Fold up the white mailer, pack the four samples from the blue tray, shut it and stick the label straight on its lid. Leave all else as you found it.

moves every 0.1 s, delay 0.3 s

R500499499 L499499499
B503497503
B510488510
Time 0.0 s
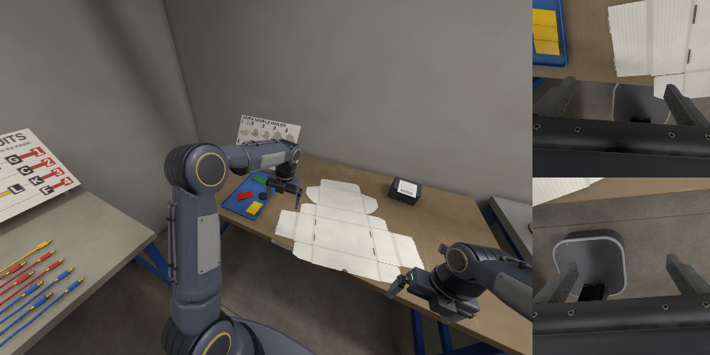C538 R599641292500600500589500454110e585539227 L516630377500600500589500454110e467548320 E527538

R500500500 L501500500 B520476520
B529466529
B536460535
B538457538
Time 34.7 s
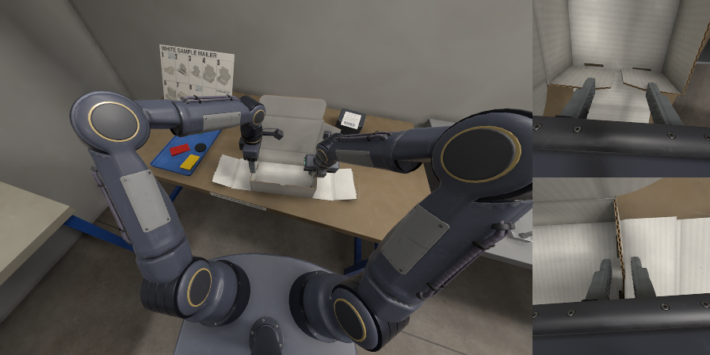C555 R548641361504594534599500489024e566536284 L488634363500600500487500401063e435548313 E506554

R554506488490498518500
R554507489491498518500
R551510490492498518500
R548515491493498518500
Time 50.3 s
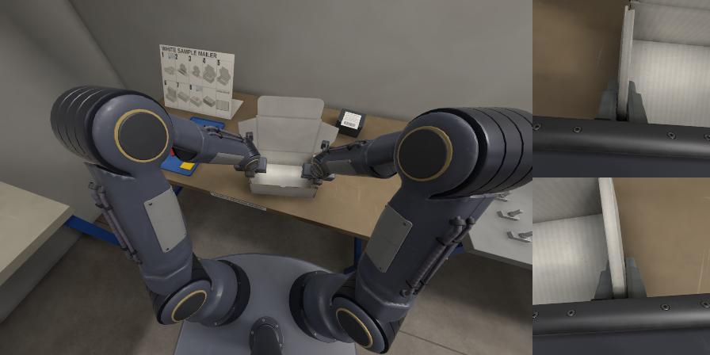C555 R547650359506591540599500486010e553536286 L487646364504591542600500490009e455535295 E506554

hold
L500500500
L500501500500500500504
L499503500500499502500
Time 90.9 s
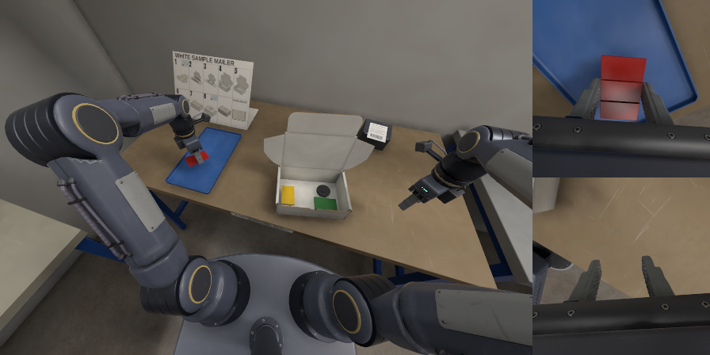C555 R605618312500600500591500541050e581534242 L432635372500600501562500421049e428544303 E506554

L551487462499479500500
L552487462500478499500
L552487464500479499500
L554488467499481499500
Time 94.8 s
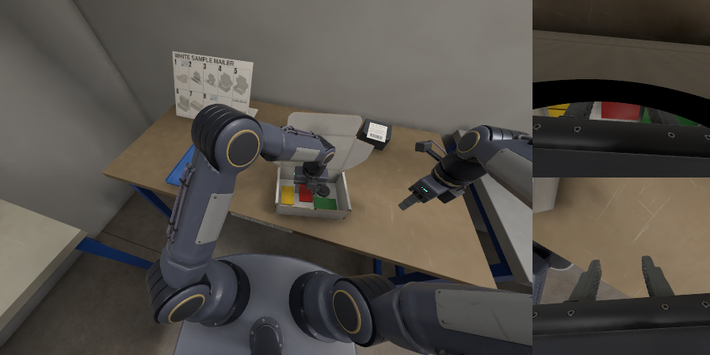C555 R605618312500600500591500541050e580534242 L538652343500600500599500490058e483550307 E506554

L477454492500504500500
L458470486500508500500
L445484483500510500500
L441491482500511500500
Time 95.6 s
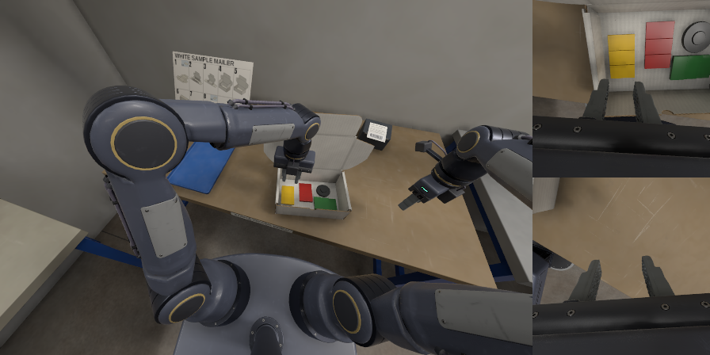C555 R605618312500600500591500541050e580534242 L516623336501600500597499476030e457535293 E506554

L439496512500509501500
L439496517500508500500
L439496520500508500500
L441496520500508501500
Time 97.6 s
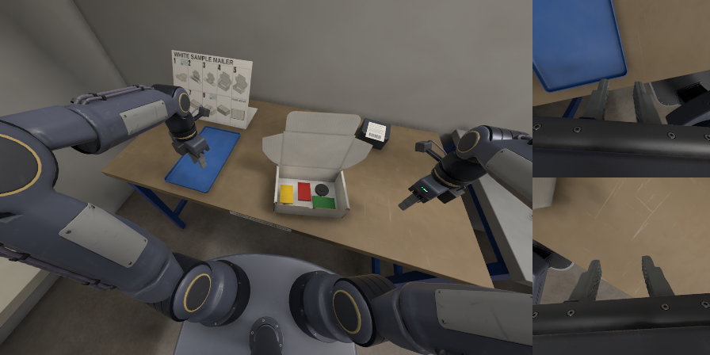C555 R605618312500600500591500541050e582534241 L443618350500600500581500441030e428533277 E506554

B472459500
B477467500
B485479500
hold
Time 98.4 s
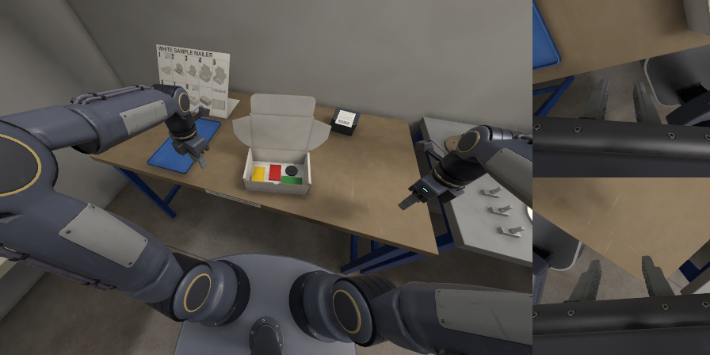C554 R605618313500600501591500541050e580534243 L442618351500600500581500441030e426534279 E506555

hold
hold
R489496515500492501480 L505496508500508499500
R477492532500484501500 L512492517500517498500
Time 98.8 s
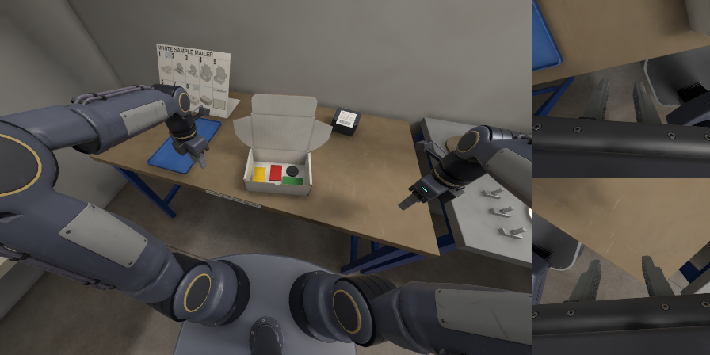C555 R605618312500600500591500541050e581534242 L442618351500600500581500441030e427534278 E506554

R468490545500478502500 L516490525499523498500
R466489548500475502500 L517490526499525498500
R465489551500474502500 L518489526500526498500
R463488552500473503500 L518488527500526498500
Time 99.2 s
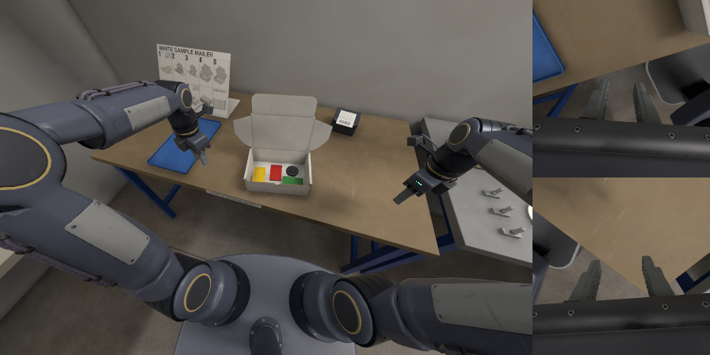C555 R602617317499600500588501548050e580533248 L444617353501600500576499435030e428534282 E506554

R463488552500473503500 L519488527500526497500
R464488551501474503500 L518489527500526497500
R464488550501475502500 L517489526500525498500
R465488550500475502500 L518488526500525498500
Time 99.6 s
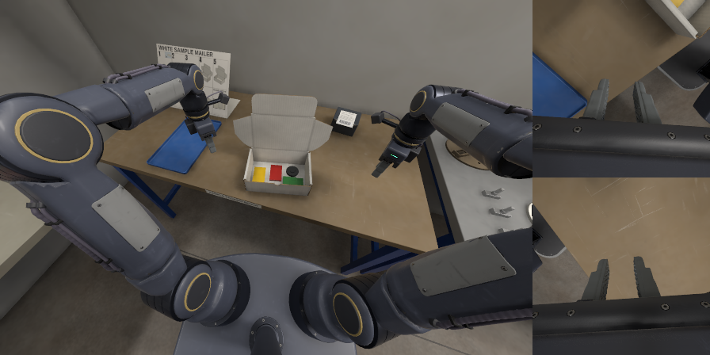C555 R586612340496600498561504579030e576533266 L452612366504600498544496410030e432537293 E506554

R468490544500477502500 L516490523500523498500
R476493534501483502500 L512493518500518499500
R486495519501490502500 L507495509500510499500
L503497502
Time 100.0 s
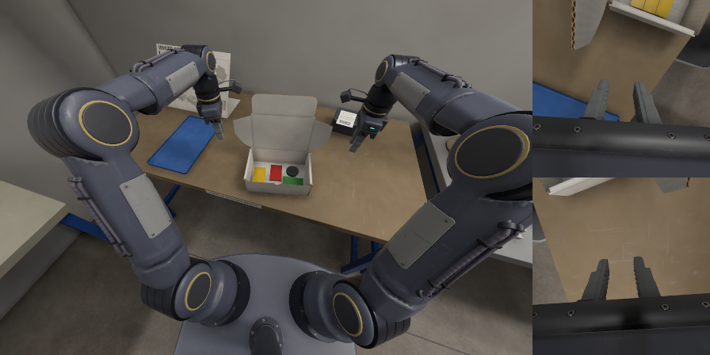C555 R572607360494600496531505595030e570539287 L459608376506600495511495401030e437542305 E506554

hold
L500499499500500500500
hold
hold
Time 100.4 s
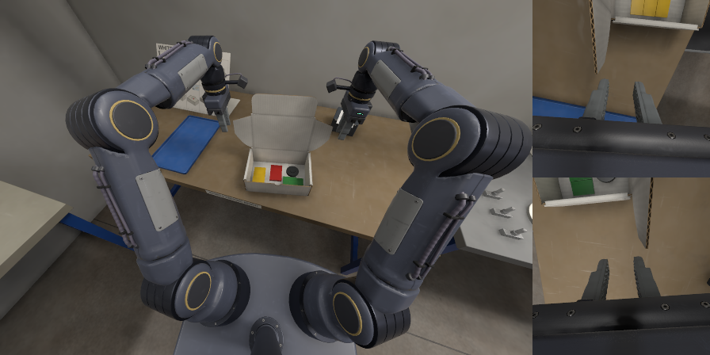C555 R564605372492600495510506599030e567544296 L464605382506600493490494401030e439545310 E506554

hold
hold
L501499499
R501499498
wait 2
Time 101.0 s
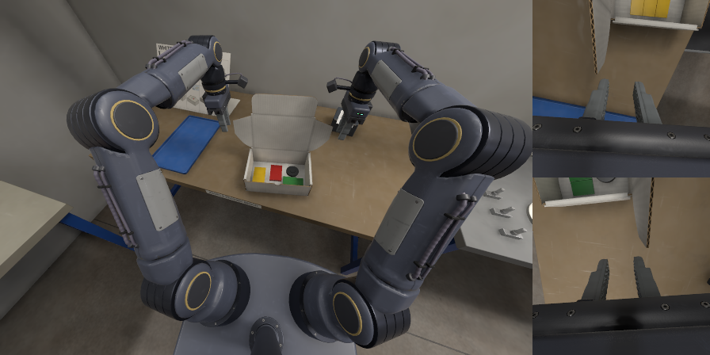C555 R564605372492600495511506599030e567544296 L464605383506600493490494401030e439546311 E506554

hold
R499500511 L502500509500500500492
R497500521500499500492 L505500518
R489501519 L512501515
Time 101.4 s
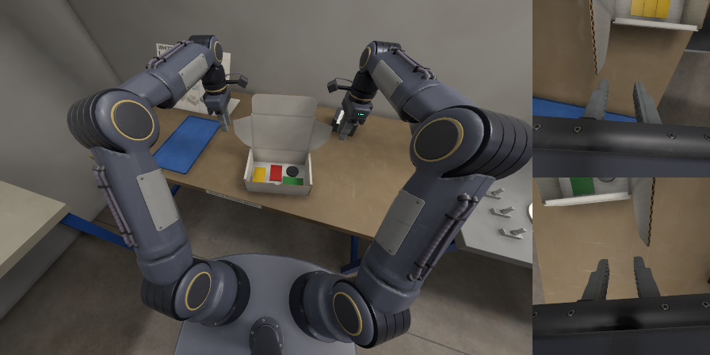C555 R564605372492600495511506599030e568543296 L464605383506600493490494401030e439546311 E506554

R481500509 L519499504
R477498502 L522498497501500500500
R478498501 L521499497
R485499501 L514500498
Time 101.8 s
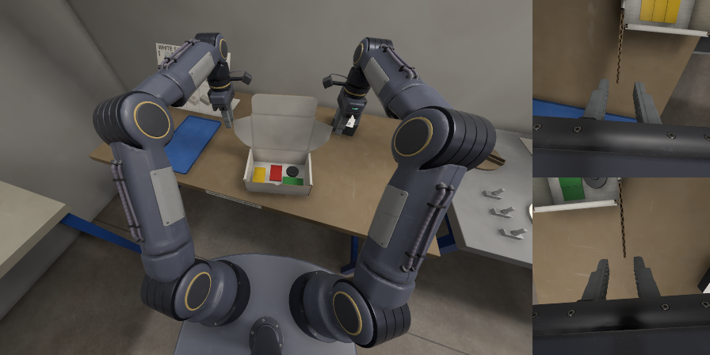C555 R562605378492600495510506599030e566548302 L466606388506600493490493401030e442549316 E506554

hold
hold
R500499498500500500478 L500499499500500500478
hold
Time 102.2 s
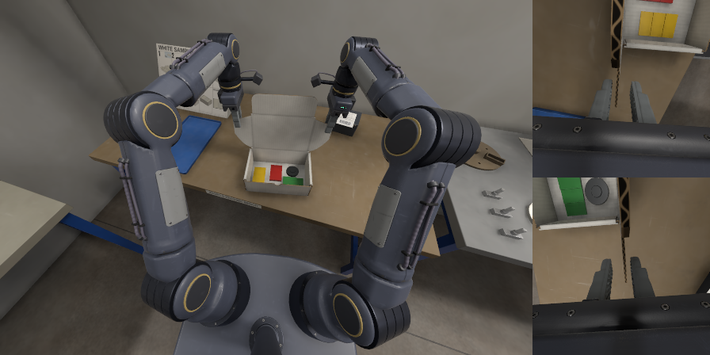C555 R554605380492600495510506599022e562548304 L475605387506600493490494401022e446550317 E506554

hold
hold
hold
hold
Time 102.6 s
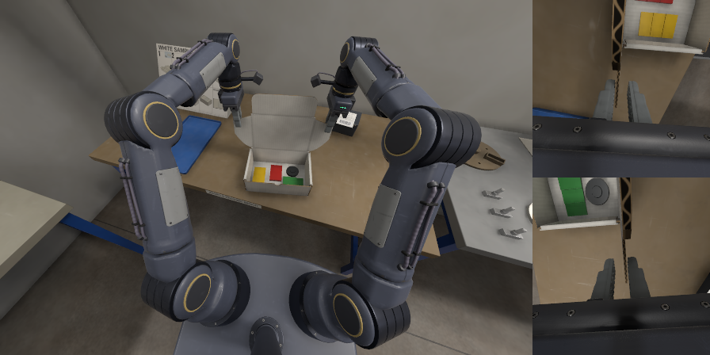C555 R554605379492600495510506599008e562548304 L475605387506600493490494401008e446550317 E506554

hold
hold
Re493500501
Re488499501
Re485500502
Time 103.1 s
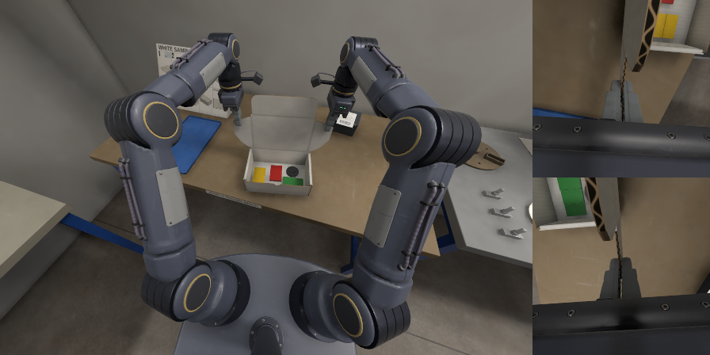C555 R554605379492600495510506599002e562548304 L475605387506600493490494401002e446550317 E506554

R500500499e485501502
Re484501502
Re484501502
R500500499500501499500e484502503
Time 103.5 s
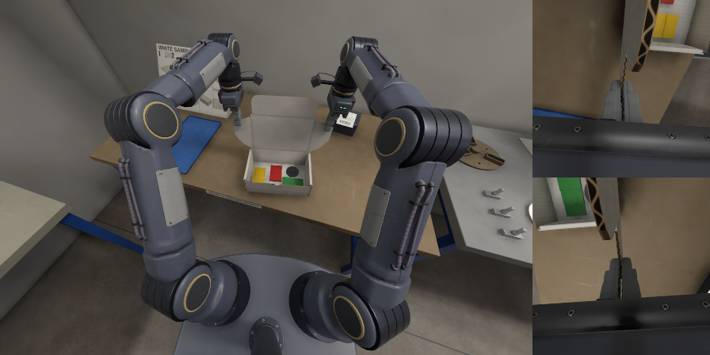C555 R554605380492600495510506599002e558548304 L475605387506600493490494401002e446550317 E506554

R500500498500503499500e488501501 L500499497500497500500
R500499496500507499500 L499499496500493500500
R499499493500515498500 L500499492501485501500
R498499490500522498500 L501498490500478501500
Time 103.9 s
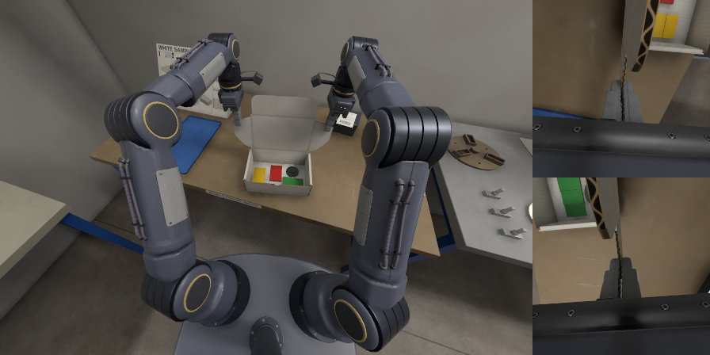C555 R554605380492600495511506599002e552547304 L475605387506600493490494401002e446550317 E506554

R496499487500528498500 L502498487500472502500
R494499486499533497500 L504498486500467502500
R492499487499535497500 L506498485500465502500
R490499487499537497500e483494488 L508498485500463502500
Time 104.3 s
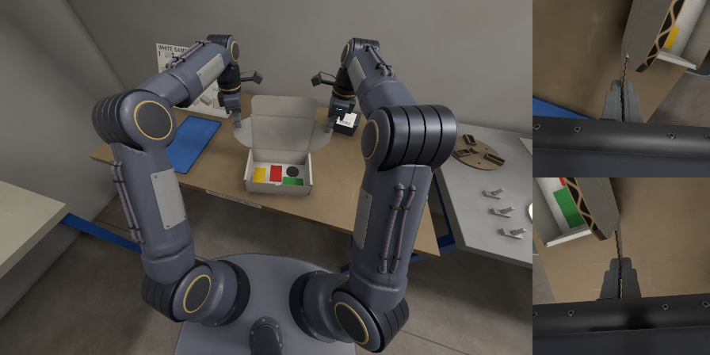C555 R553605377492600497535505593002e550545301 L475605384506600495516494401002e446547313 E506554

R488500488499538498500e481495489 L510499486501462502500
R487500490500538498500e481496490 L512499487501462502500
R485501490501537498500 L513500488502463501500
R485502491503535499500 L513501489503465500500
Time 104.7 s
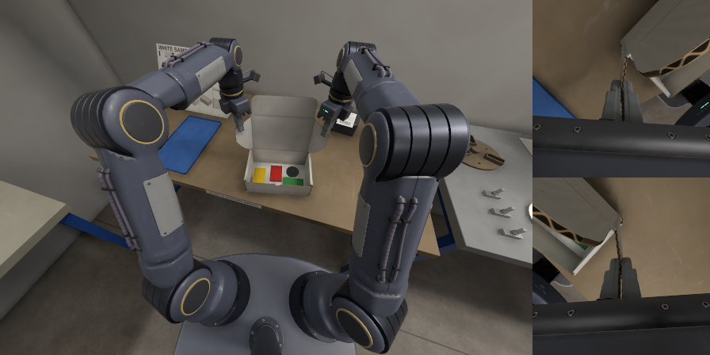C555 R550604372495600500577504564002e545541294 L477605379505600499563496422002e446542307 E506554

R485503491504534499500 L513502489505467500500
R487504492506530500500 L512503489506470499500
R489505491508525500500 L510504488508475498500
R491506490510519501500e486494474 L508505488510481498500
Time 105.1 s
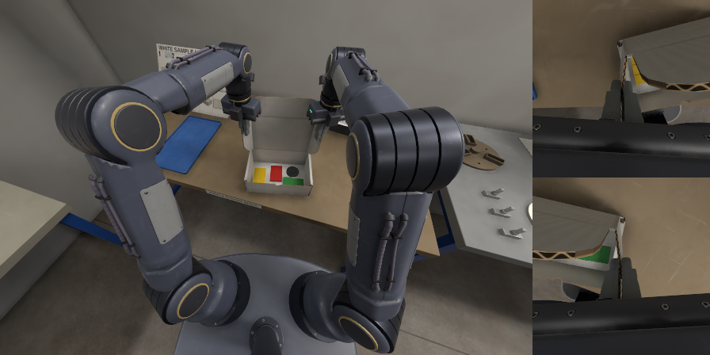C555 R544605368499600506599500515002e537538288 L482605374502600505594500466002e449538301 E506554

R493509488512513501500 L505508487512487497500
R495511486514508500500 L502510485515492497500
R497513484516502499500 L500512484516497498500
R499514483517499498500 L498513484516501499500
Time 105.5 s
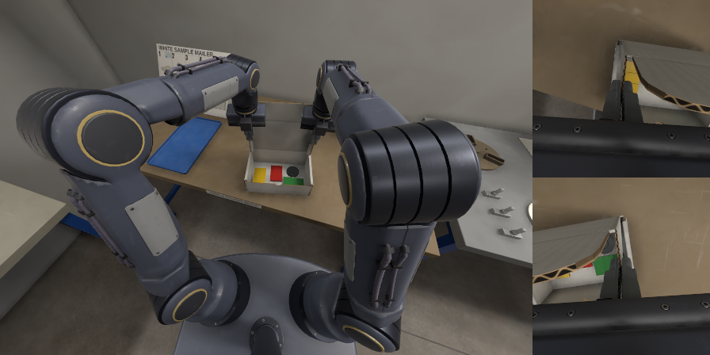C555 R539607365503598519598501481002e531535278 L486607370501598519600499499002e449534292 E506554

R499515484517498498500 L497514485517502499500
R499515484517497497500 L497515485517502499500
R500516486517497497500 L498516487517502499500
R500517487516498497500 L498516488517502499500
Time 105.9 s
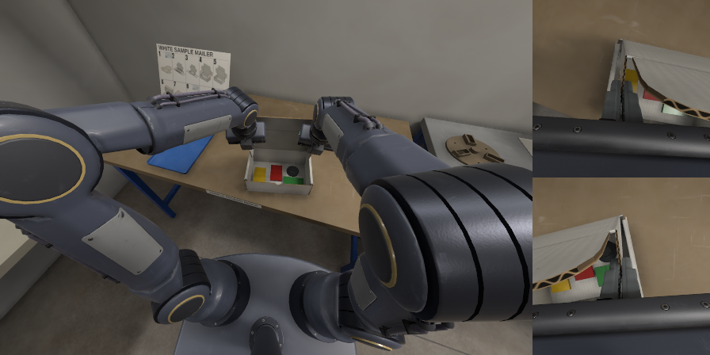C555 R538612359505589544597505478002e531531262 L486612364503590544600496501002e442531280 E506554

R500516490515499497500 L498516490516501500500e508497490
R500515491514499497500 L498514491514501500500e515497493
R501513493512498497500 L498514492513501500500e517498498
R501513494512498497500 L498514494513501500500e517499506
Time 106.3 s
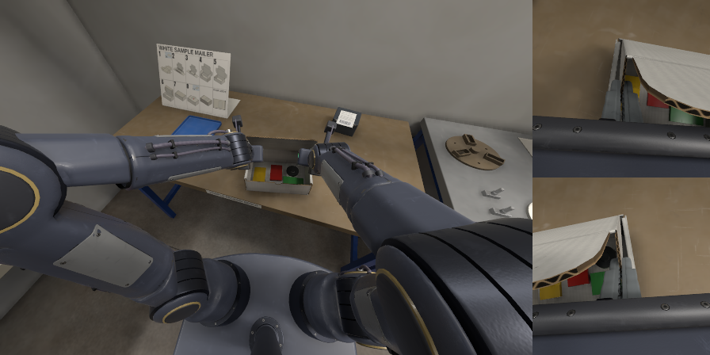C555 R538618354507575566598506483002e531531251 L485618359506575566600495497002e438530273 E506554

R501513495512499497500 L499513495512501500500e519500512
R500510496510500498500 L500511497509500499500
R500507497507500499500 L501508497506500499500
R500504498504500500500 L501505498504500499500
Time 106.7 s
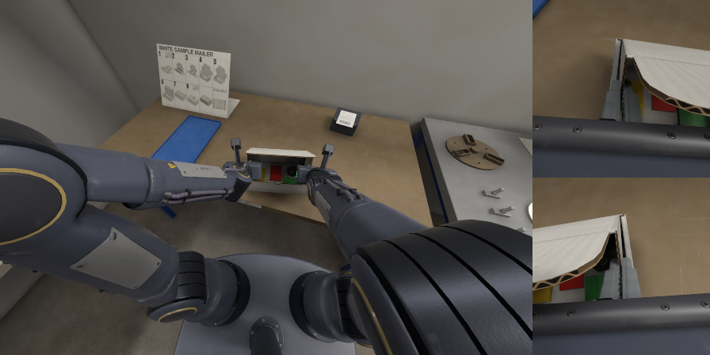C555 R538624351508560580599504487002e526532250 L484624356507559580600496494002e444529272 E506554

R500502499502500500500 L501503499502500499500
R500501499
hold
hold
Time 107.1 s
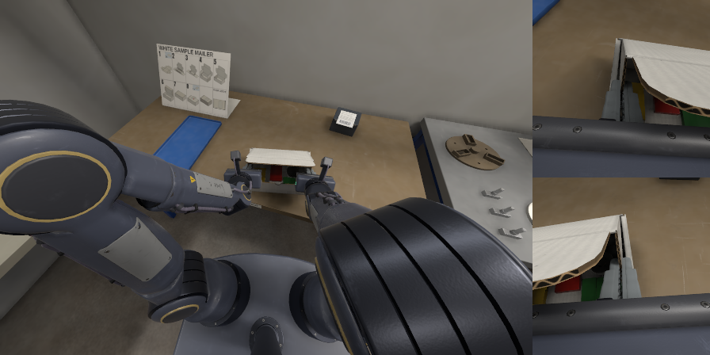C555 R538627350509551585599504487002e521534255 L484627355508551585600496493002e451530277 E506554

L500499499500502502516
L499499500500503503500
L499498500
L499497498
L499491488
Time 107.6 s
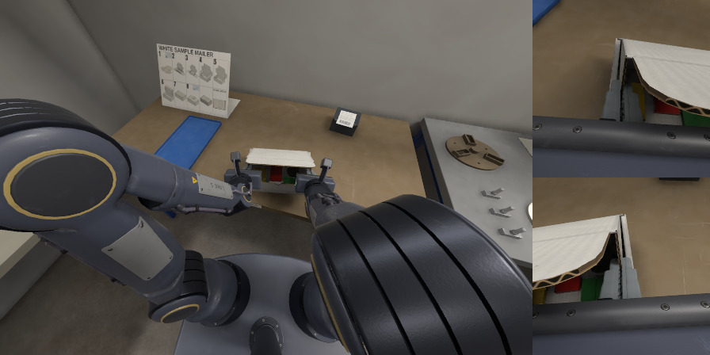C555 R538627350509551586599504487002e521534255 L484627355508551586600496493002e452530277 E506554

L496486479
L486486479500500500500
L473490486
L456494495
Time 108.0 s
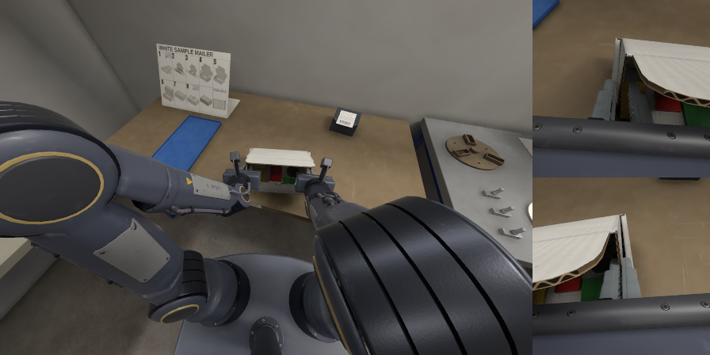C555 R538627350509552585599504487002e521534255 L483626353509551585600498491018e448529275 E506554

L446497502499500501540
L458495504496503504540
L480490504494507508540
L491486504492510509540
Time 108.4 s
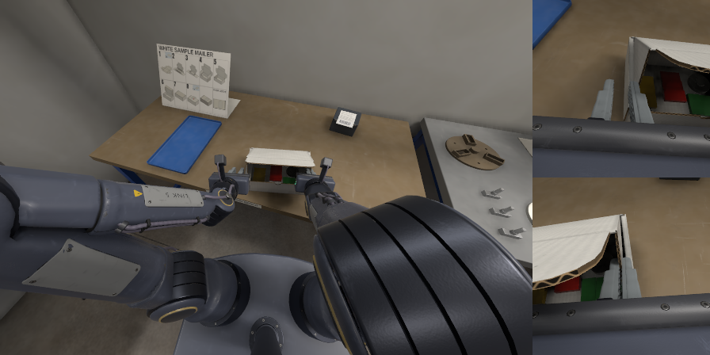C555 R538627350509552585599504487002e521534255 L473622348509551585600498490018e427532266 E506554

L493486504492510509540
L495485504492510510540
L500484503491511511536
L505483502490513511500
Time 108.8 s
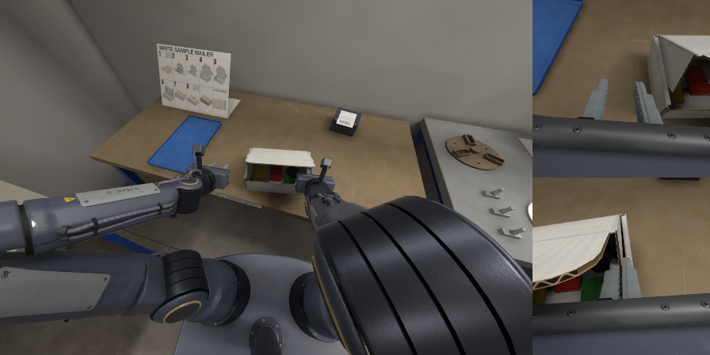C555 R538627350509552585599504487002e521534255 L460618349511559580598506482039e410540255 E506554

L506484502489513512500
L506484502489513512500
L507480502488516514500
L511473503483522519500
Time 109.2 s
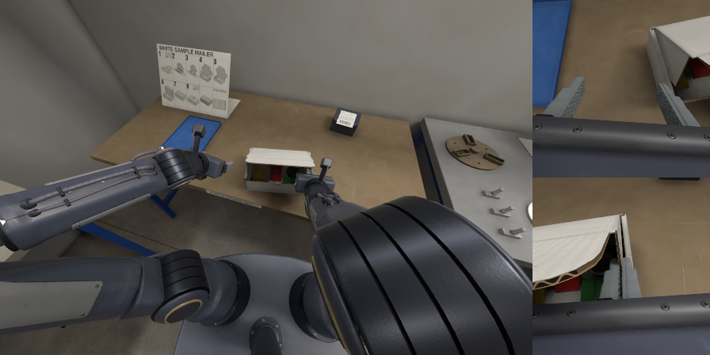C555 R538627350509552585599504487002e521534255 L459612351514571569592516465089e406542253 E506554

L519467504480528523500
L536472503482531521500
L551481501486532517500
L560490499490530513500
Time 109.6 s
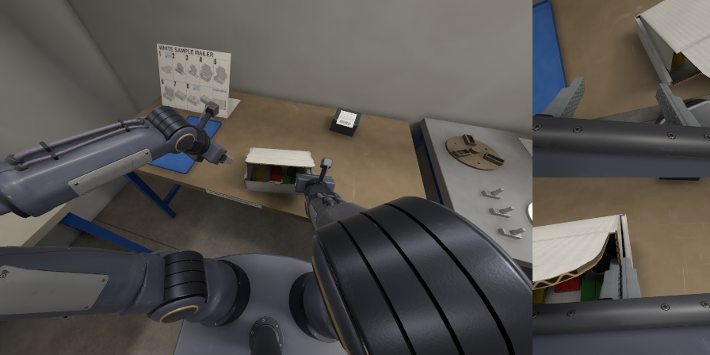C555 R538627350509552585599504487002e521534255 L462603353511585551576526440089e412538260 E506554

L563496498492527509500
L564498498493526507500
L562499499493525507500
L550505498495521505500
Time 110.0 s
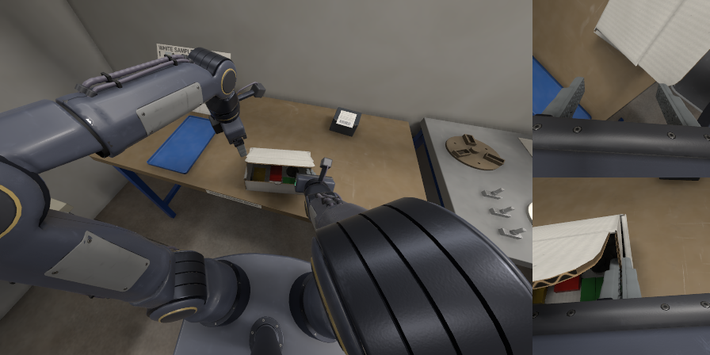C555 R538627350509552585599504487002e521534255 L478594353505596529539525411089e439530270 E506554

L537511498496516504500
L518516499498508502500
L506516500
L500510499
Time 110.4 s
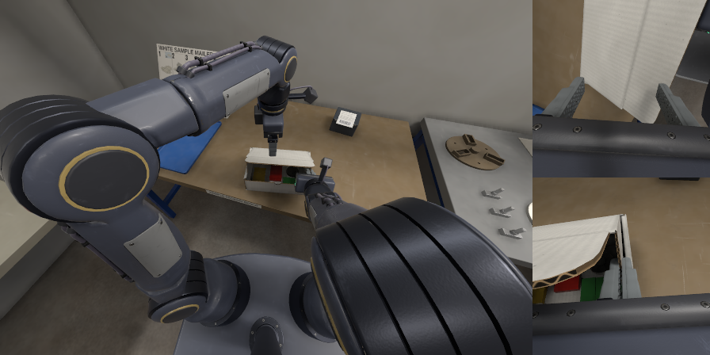C555 R538627350509552585599504487002e521534255 L504594353502599517501517401089e459531280 E506554

hold
hold
R500500499500500500516
R501499499500499499500
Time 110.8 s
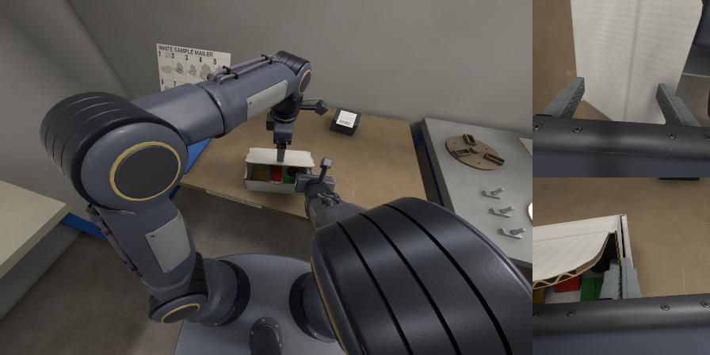C555 R538627350509552585599504487002e521534255 L511601353501599513490513401089e464532283 E506554

R502498499500498498500
R501498499500499498500
R500497497
R498492488
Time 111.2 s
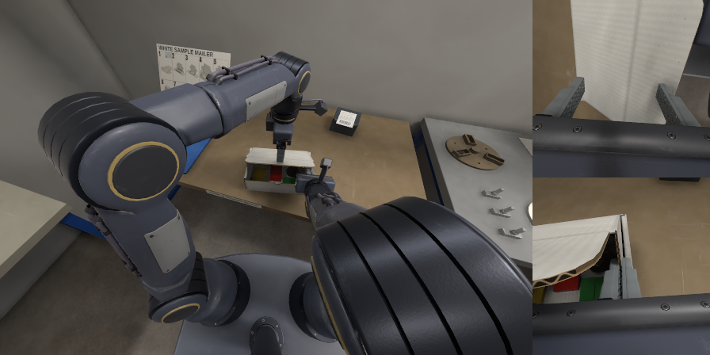C555 R538627350509552585599503488002e521534255 L511601353501599514490514401089e464532283 E506554

R499487478
R509486476
R524489481
R543494487
